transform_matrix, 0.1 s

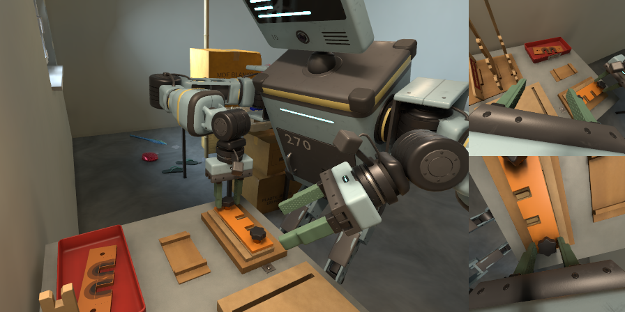R 388 -56 63, 1 0 -100, 96 -27 1, 42. L 492 209 194, 52 -61 -60, -76 -64 -1, 80. Base. Camera 800 417 453, -62 -68 -38, -75 66 4
right matrix: 0.270 0.963 0.012 0.388 0.963 -0.270 -0.003 -0.056 0.000 0.012 -1.000 0.063; gripper: 0.042
left matrix: 0.376 -0.764 0.525 0.492 -0.462 -0.645 -0.609 0.209 0.804 -0.014 -0.595 0.194; gripper: 0.080
base: 0.000 0.000 0.000

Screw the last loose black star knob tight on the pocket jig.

right matrix: -0.214 0.977 0.007 0.388 0.977 0.214 -0.005 -0.056 -0.006 0.006 -1.000 0.063
left matrix: 0.376 -0.764 0.525 0.492 -0.462 -0.645 -0.609 0.209 0.803 -0.014 -0.595 0.195
